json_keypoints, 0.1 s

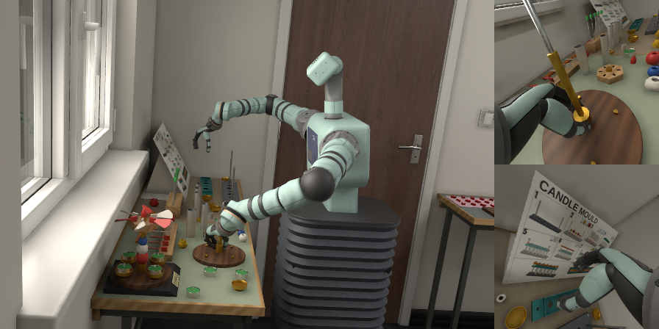R 500 -380 223, 0 0 -100, 70 -71 0, 60, tips 13 3 105, 20 76 105, 5 76 105. L 419 240 37, -23 -38 -90, -86 51 1, 21, tips 13 -21 105, 20 -55 105, 5 -55 105. Base. Camera 490 1793 689, -9 -97 -23, -99 7 9
{"right": {"points": [500.1, -380.3, 343.2, 471.9, -351.8, 223.2, 528.4, -408.8, 223.2], "thumb": [12.6, 2.8, 104.5], "index": [19.7, 75.8, 105.1], "middle": [5.5, 75.6, 105.3]}, "left": {"points": [447.5, 285.0, 145.0, 401.7, 250.4, 37.6, 436.9, 229.2, 37.3], "thumb": [13.3, -21.3, 104.6], "index": [19.8, -55.1, 105.4], "middle": [5.3, -54.7, 104.5]}, "base": [0.0, 0.0, 0.000]}

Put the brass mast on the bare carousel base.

{"right": {"points": [500.8, -380.3, 342.9, 472.5, -351.7, 222.9, 529.0, -408.9, 222.9], "thumb": [12.8, 3.2, 104.2], "index": [19.7, 75.9, 105.1], "middle": [5.5, 75.9, 105.4]}, "left": {"points": [459.3, 276.0, 143.3, 410.5, 248.9, 36.3, 428.9, 230.2, 35.8], "thumb": [13.7, -39.4, 99.5], "index": [18.3, -44.6, 102.3], "middle": [5.2, -48.8, 102.5]}, "base": [0.2, 0.1, 0.000]}
